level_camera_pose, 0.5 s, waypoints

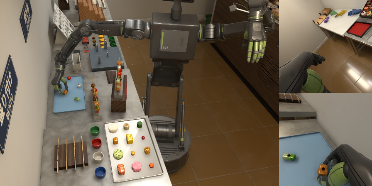R -464 1137 1402, 35 91 -22, -53 0 -85, 16, tips 15 23 125, 15 64 125, 6 43 72, -10 40 64, -21 39 58. L 503 608 1060, 0 100 0, 5 0 100, 96, tips 15 12 123, 21 -106 124, 4 -106 125, -13 -107 122, -28 -104 102. Base. Camera 1161, 2 63 78, 100 -3 0
R384784601535591478447500415016t500500500i500500500m500500500r500500500l500500500 L626652515500600500505500600096t500500500i500500500m500500500r500500500l500500500 B500500500

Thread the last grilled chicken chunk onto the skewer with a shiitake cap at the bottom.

R386776601536591479449500414001t501508498i501493499m500500497r500501496l500500498
